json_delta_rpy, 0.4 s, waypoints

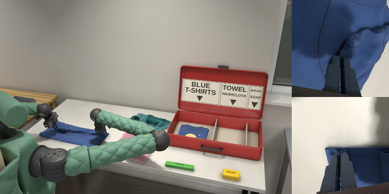R 686 -182 34, 40 1 -92, -92 -1 -40, 4. L 628 173 49, 39 0 -92, 92 1 39, 4. Base. Camera -817 -1023 1146, 84 30 -44, 32 -95 -3

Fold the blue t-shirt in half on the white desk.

{"right": {"position": {"x": -3.7, "y": -1.0, "z": -8.6}, "rotation": {"roll": -0.1, "pitch": -0.4, "yaw": -0.1}, "grip": 0.05}, "left": {"position": {"x": -11.4, "y": -0.3, "z": -21.7}, "rotation": {"roll": -0.3, "pitch": -1.6, "yaw": 0.0}, "grip": 0.06}}
